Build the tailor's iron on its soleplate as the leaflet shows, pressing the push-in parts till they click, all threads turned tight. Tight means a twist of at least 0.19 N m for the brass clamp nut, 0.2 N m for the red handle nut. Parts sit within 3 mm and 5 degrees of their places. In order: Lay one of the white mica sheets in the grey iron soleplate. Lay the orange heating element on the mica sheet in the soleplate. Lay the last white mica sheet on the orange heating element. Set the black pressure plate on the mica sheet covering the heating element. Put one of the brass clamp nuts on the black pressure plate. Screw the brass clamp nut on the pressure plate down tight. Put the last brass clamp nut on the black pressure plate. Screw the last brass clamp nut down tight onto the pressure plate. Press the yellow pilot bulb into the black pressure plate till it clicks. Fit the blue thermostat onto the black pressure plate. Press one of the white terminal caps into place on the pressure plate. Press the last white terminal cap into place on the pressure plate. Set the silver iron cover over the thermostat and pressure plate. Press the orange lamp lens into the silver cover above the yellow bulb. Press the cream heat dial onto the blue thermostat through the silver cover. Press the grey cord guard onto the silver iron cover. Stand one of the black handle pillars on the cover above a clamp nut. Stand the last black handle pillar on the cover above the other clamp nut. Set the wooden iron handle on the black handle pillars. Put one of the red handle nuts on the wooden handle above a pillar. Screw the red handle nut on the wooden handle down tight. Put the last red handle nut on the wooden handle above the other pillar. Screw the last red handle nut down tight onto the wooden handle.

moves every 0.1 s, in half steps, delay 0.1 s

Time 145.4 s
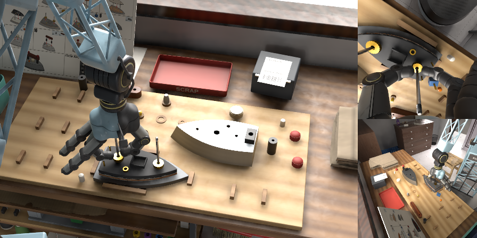C545 R460756474497600501401497486015t500481655i530627654m500519661r470626655e444584426

R497510500498630501500e453504528
R499512498500630500500e451506527
R499512498501630502500e448508527
R500510500501628502500e443510528
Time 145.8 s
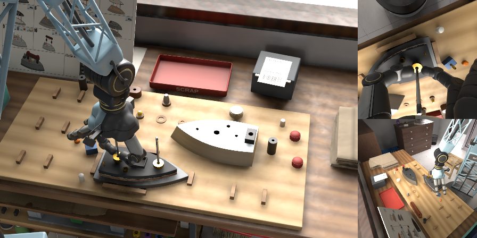C545 R461756474498600503426496568015t500481655i530627654m500519661r470626655e434583430

R498510501500626500500e442514529
R498510501500624500500e440516530
R498510501500620500500e437518533
R498510501500616500500e434522532
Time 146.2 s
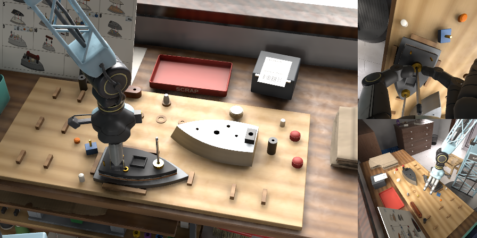C545 R461756474501600504502496600014t500481655i530627654m500519661r470626655e422585435

R500510503500612500500e434526532
R500508503502608499500e435528529
R501506502502604499500e433526528
R501502502502600499500
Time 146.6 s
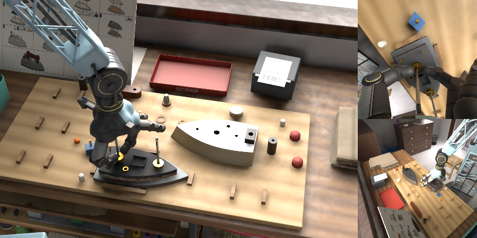C545 R461757473502600503570496572015t500481655i530627654m500519661r470626655e409589440

R500498503502546499500
R501496504500472497500
R500494503500418497500
R501496502502400499500
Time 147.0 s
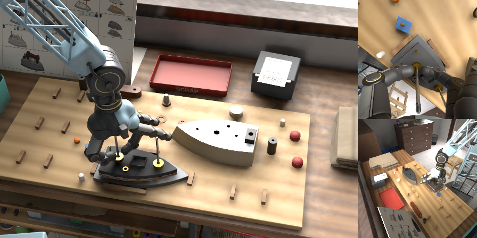C545 R461756474503600502578496562015t500480658i530627654m500518661r470626655e403590441

R498498501500396500500t500499502e564476475
R500500500500394500500t500499501
R498500501500392500500t500499501
R497500500500390500500t500499502e562488476
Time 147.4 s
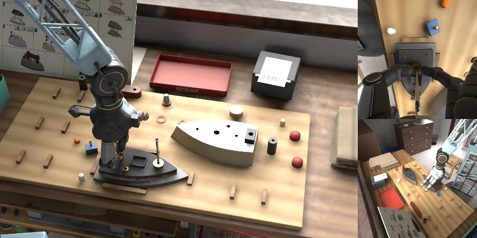C545 R461755474502600504516496599016t500479659i530627654m500518661r470626655e416585436

R498500501501386502500
R497500500501380502500t500499502
R500502497500378500500e560496480
R500502497500376500500
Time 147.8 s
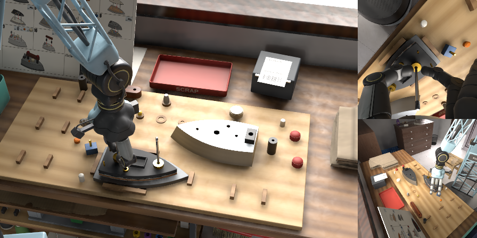C545 R460755474498600504439496579016t500479660i530627654m500518661r470626655e429583431

R497502500500374500500
R500502500501374502500e551502484
R502502499500374500500
R499504498500376500500
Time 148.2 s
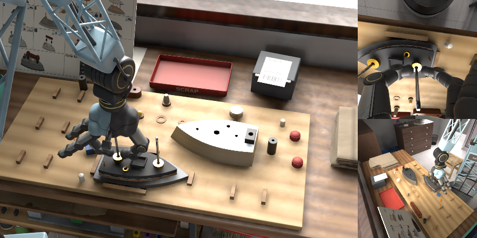C545 R460755473496600501400496504015t500480660i530627654m500518661r470626655e439583427

R500508497500376500500
R502512499498420501500
R500516500498510501500
R497518502498590501500
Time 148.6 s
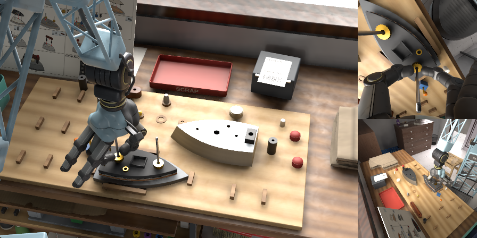C545 R460756473497600498420497440014t500481658i530627654m500518661r470626655e447583425

R496516501500626500500e461506527
R497516500500630500500e453506528
R497514500498630501500t500496504e453506528
R497514500500630503500e453510528
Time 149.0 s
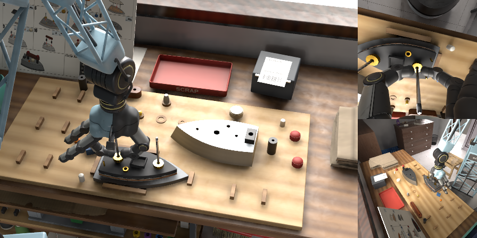C545 R460756474497600502402497517012t500481657i530627654m500517659r470626655e440583428

R498514501500630503500
R498514501500630500500t500497503
R498514501500628500500
R500514500500624500500
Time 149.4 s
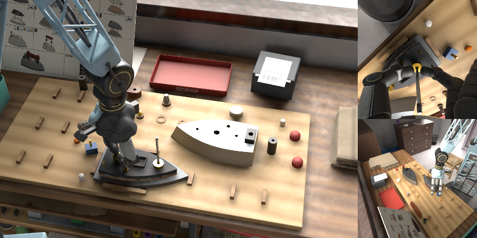C545 R461756474499600504451496587013t500481657i530627654m500517659r470626655e430584432

R500514500500620500500e438520534
R501514502500618500500e432524536
R501512502500614500500e434526535
R501512502500610500500e435528534
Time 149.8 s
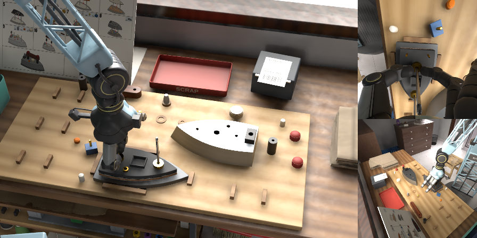C545 R461756474501600504529496596013t500481656i530627654m500516659r470626655e417586437

R501510502500606500500t500498503e434528532
R501506502502604499500e432530529
R501502502502584499500
R501498502500516497500
